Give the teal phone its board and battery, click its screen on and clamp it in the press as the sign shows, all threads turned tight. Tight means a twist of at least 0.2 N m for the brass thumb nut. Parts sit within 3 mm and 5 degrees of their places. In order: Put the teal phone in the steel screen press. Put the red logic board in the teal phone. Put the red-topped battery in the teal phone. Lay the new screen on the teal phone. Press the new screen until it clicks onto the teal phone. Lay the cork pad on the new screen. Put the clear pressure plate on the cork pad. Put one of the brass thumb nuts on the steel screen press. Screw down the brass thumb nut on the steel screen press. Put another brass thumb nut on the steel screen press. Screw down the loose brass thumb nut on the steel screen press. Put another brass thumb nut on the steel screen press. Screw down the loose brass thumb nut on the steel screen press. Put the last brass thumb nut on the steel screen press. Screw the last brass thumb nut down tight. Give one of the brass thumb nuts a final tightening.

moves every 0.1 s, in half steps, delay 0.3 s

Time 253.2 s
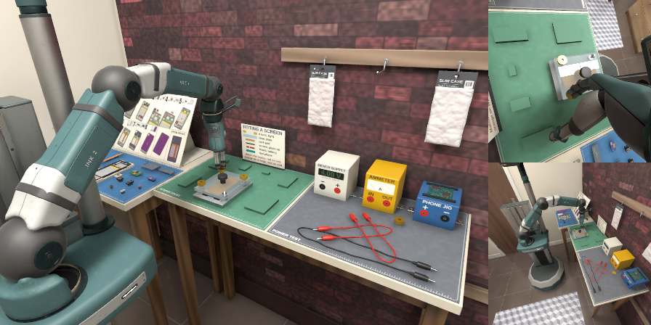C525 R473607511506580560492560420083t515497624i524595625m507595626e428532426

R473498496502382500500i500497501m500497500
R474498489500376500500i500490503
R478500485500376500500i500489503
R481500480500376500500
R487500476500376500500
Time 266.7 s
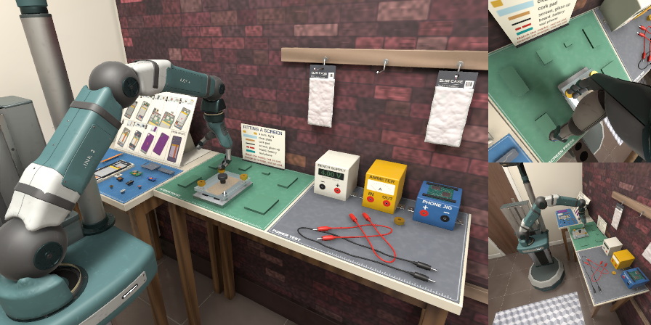C525 R463606505441580514578560481084t515497624i524596626m506596626e428529423

R515500476500376500500
R520500481500376500500
R524500485500376500500
R527500490500376500500
R528500496500376500500
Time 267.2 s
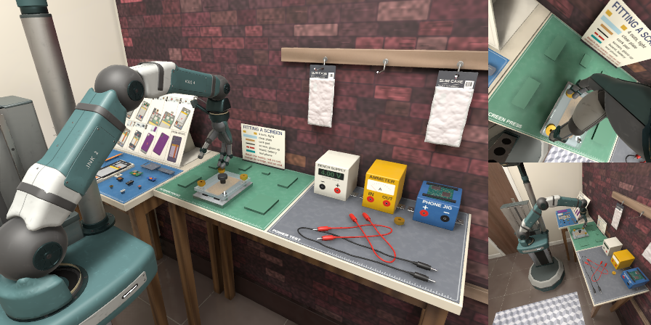C525 R466606496462580454551560562084t515497624i524596626m506596626e430531424

R527500503500378500500
R525500509500376500500
R522500515500376500500
R519500520500376500500
R513500522500376500500
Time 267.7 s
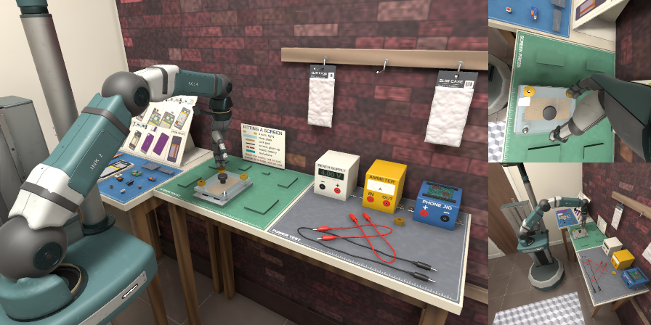C525 R476606495531580448459560569084t515497624i524596626m506596626e432535427

R507500525500376500500
R502500528500376500500
R497498527500376500500
R491498525500376500500
R487502522500384500500
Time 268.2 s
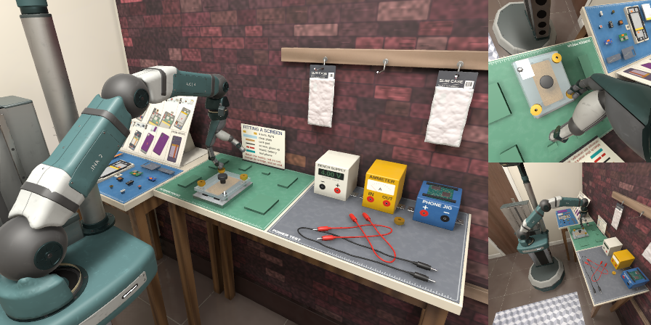C525 R480606503560580505420560493084t515497624i524596626m506596626e430535428

R490514513500426500500
R496524503500480500500
R505520491500544500500
R514516484500594500500
R515514480500620500500i500505499m500502500
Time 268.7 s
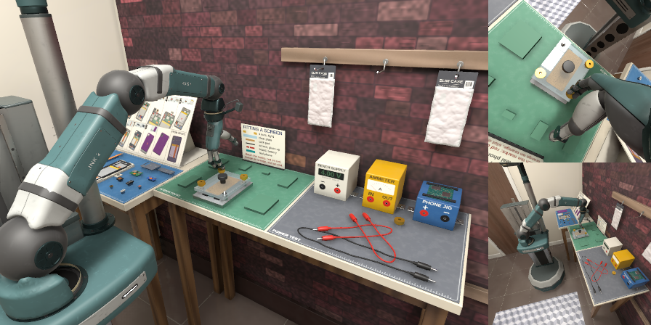C525 R477607509540580545447560440083t515497624i524595626m506596626e429534427

R513514476502626500500i500507499
R506514473502626498500m501503500
R500514472502626500500i501508498m501503500
R495514474500628500500i501509498
R491514475500628500500i501510498
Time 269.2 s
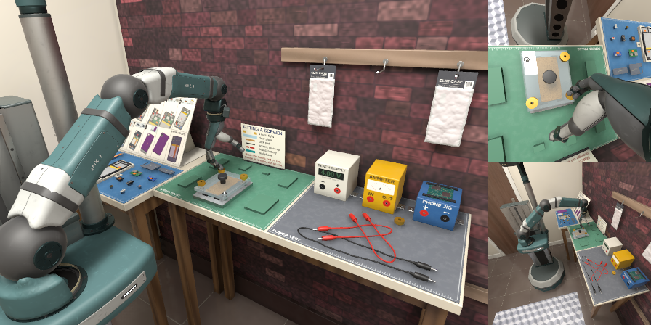C525 R480608502560580498420560501081t515497624i523592626m506595625e430536429

R483514480500626500500i501510499m501503501
R480514483500626500500i501510499
R476516489498626502500
R475516493498628502500i501511498m501502501
R474516501496628503500
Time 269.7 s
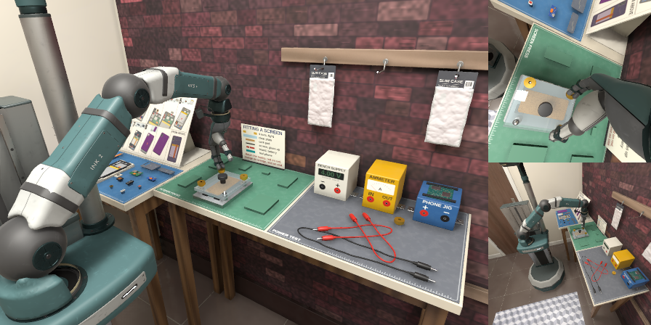C525 R475608495526580446467560573082t515497624i523593626m506596625e432536428

R474516505496626503500
R478516513496626503500i501511497
R480516517497628504500i501512497
R485516520497626504500m500502501
R489516522497618504500i500512497
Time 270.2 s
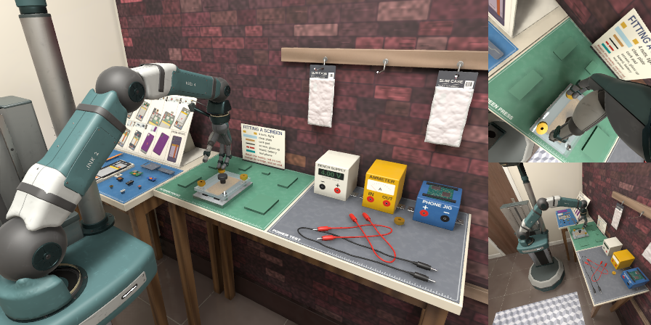C525 R466608496463581455551558563083t515497624i524594626m507596625e431531424

R494516515496578503500i500512497
Ri500512497m499503500
R498516500494508503500
hold
Ri501512498m499503500
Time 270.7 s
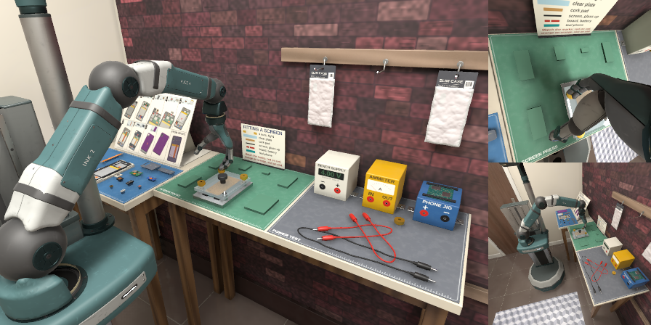C525 R463608503441581502581559501083t515497624i524595625m507595626e429528422

R498516498496510503500
R501516508496550503500
R503518520496596503500m500503500
R509518523496622503500
R513518520496626503500i501513496
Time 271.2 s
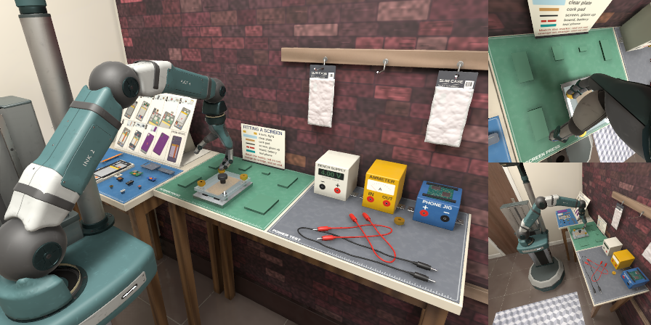C525 R463607504441580510580560489083t515497624i524595626m506596625e429529422

R518518518496626503500m500502500
R522518513498626502500
R525518507498628502500i500514497
R525514503498620500500i500514497
R516502500498578500500
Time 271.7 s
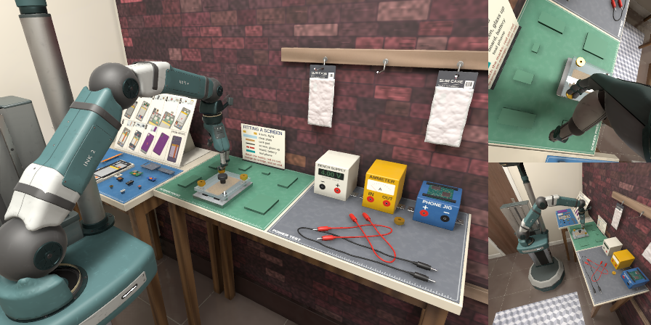C525 R468608511474580555535560428083t515497624i524595625m507596625e428529424

R504492499500524500500i500515496
R490490499502458500500m500501500
R480494499502408500500m500498500
R475498495500384500500i500497501
R474500489500378500500i500490503
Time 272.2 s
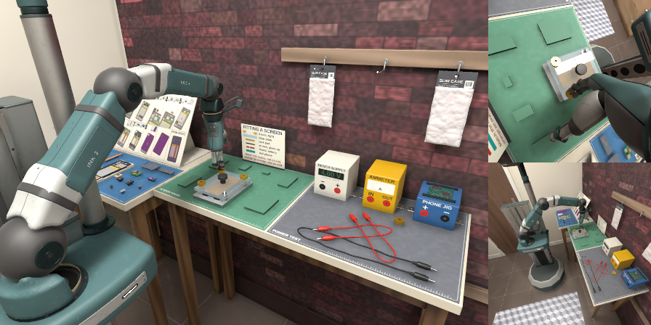C525 R473607511510580559487560421089t515497624i524605623m506598625e428532426

R478500485500376500500i500489503
R481498480500376500500i500492502
R485500476500376500500
R490500473500376500500
R498500472500376500500
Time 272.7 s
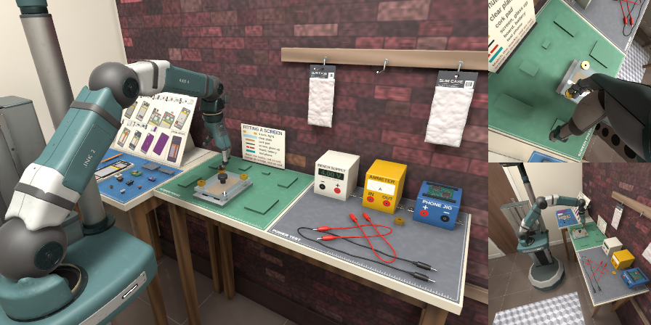C525 R465606508453580538562560449085t515497624i524598625m506596625e428529423

R504500471500376500500
R509500475500376500500
R513500476500376500500
R520500481500376500500
R524500485500376500500
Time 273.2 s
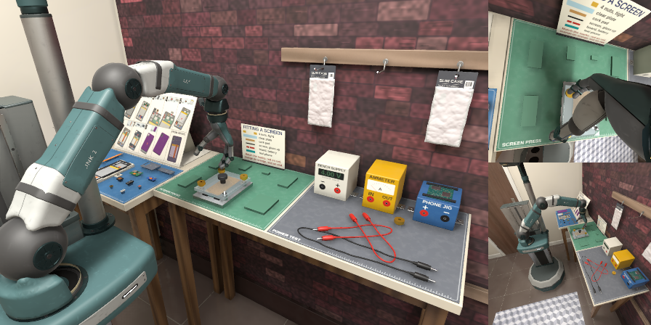C525 R464606498448580469568560541084t515497624i524596625m506596625e430530423

R527500490500376500500
R528500496500376500500
R527502504500376500500
R525500509500376500500
R522500513500378500500
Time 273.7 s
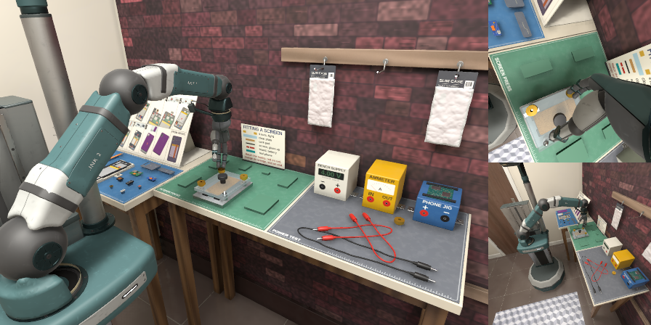C525 R471606494499580440502560580084t515497624i524596625m506596625e432533425

R518500518500376500500
R513500524500376500500
R510500527500376500500
R502500528500376500500
R496498527500376500500
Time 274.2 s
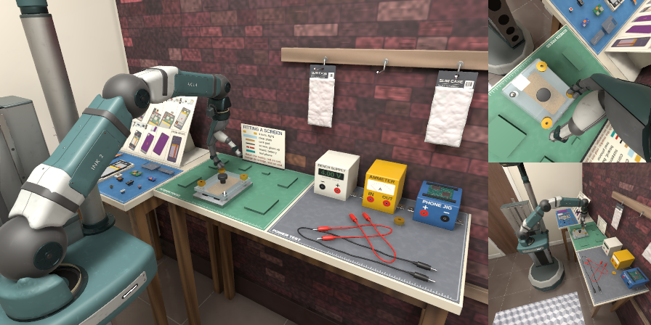C525 R480606498554580473429560537084t515497624i524596625m506596625e431536428

R489498526500376500500
R489502522500384500500
R492514513500426500500
R496522503500480500500
R505518491500544500500
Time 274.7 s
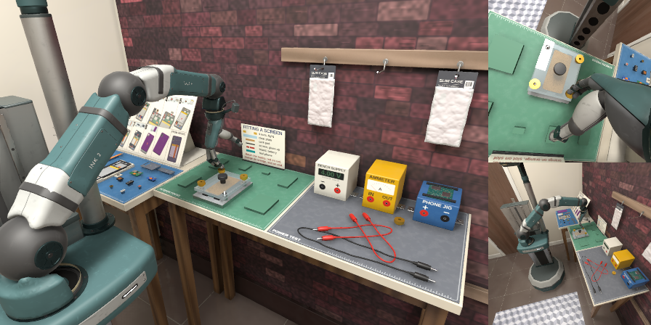C525 R479606508548580536436560453084t515497624i524596625m506596625e430534428

R512514484500594500500
R515512480500620500500i500505499
R511512474502626500500i500506499
R506512473502628498500i500507499
R500512472502628500500i500507499m501502501
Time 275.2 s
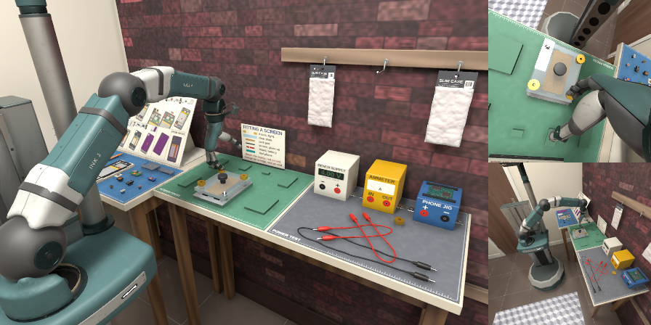C525 R479608506555580524427560467081t515497624i524592626m506594625e430535428

R495512474500626500500i501508499
R489512475500626500500i501508499m501502501
R483512480500626500500i501508499
R480512483500618500500i500509498m501502500
R487514490498578500500
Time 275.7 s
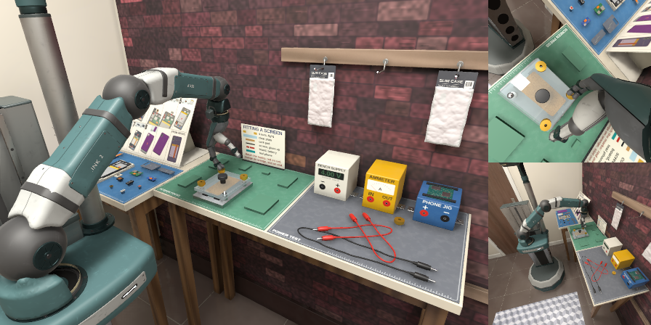C525 R477608497542580457445560558082t515497624i524593626m506595625e432536428

Ri500509498
Ri500509498
Ri500510498
R499512496496510503500
R491512495496552503500i500510498
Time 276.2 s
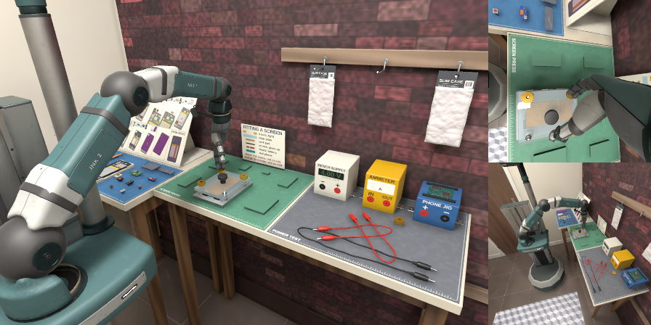C525 R473608494513581442484559579083t515497624i524594625m507596625e432534426

R479512497498598502500i500511498m500502501
R476512501498622502500
R475514507498626502500
R480514515496626503500m499501500
R482514518497628504500i500511498
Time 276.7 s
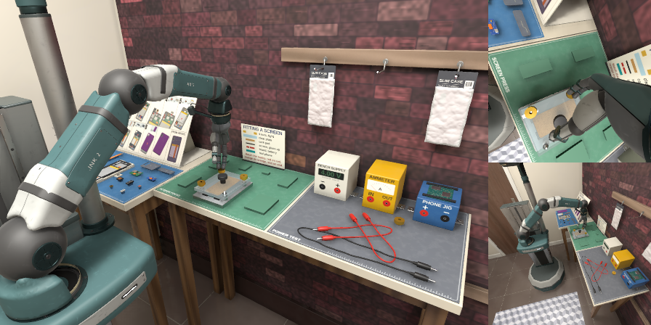C525 R468608495480581445528559576083t515497624i524595625m507597625e431532425

R487514522496628503500
R491512523496628503500
R497512527496628503500i500513497
R503514526496628503500i500514497
R511514525498626502500i501514496
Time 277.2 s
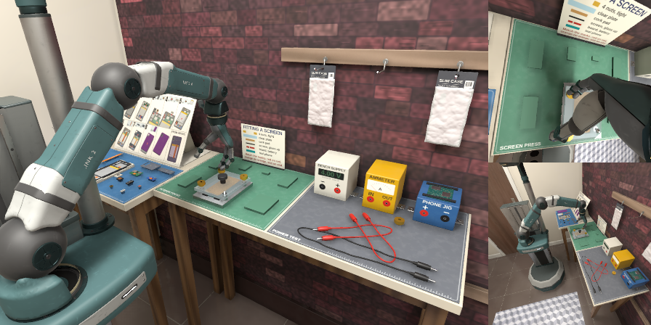C525 R463608501442581488579559518082t515497624i524593626m506596625e430529423

R515510522498618502500t500506500i501504498m501500501
R510492513498576502500t500512500i501494499
R503474506498526500500t500511500i501489500m501500500
R496468497500470500500t500511500i500487501
R490478487500428500500t500510500i500488500m500501500
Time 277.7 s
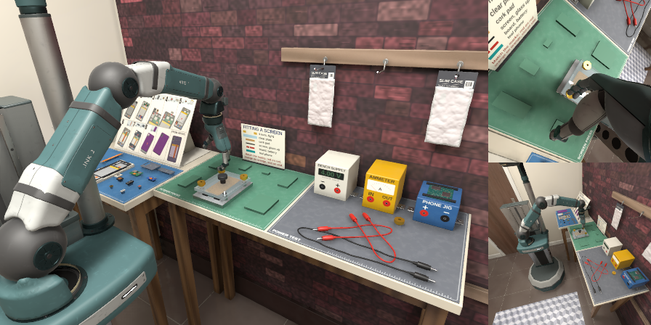C525 R466608509460580545553560440079t515501625i523594625m506596625e428529423

R489488481500408500500t500510500i500489500
R491490479500404500500t500509500i500495500
R495494476505402495500t500502500i500495500
R501500476511404490500t500502500
R509510475519406479500m500498500
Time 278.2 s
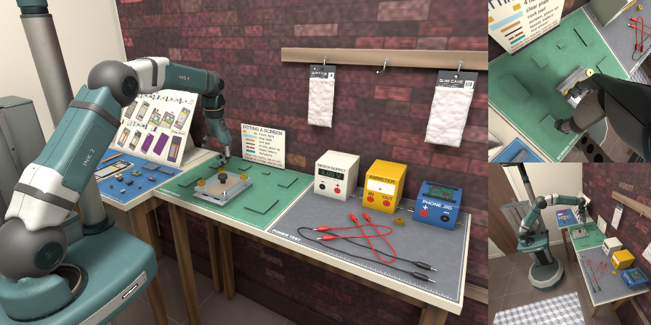C525 R463602505443580518576560476052t515519625i524575626m507597626e428528422

R515518478526406470500t501513497i499493498m500492499
R519522487527406462500t500502500i501500500m500490500
R516522496524406454500i500502500m500488500
R515522504521406447500m500488500
R509520509518408441500i500501500m500488500
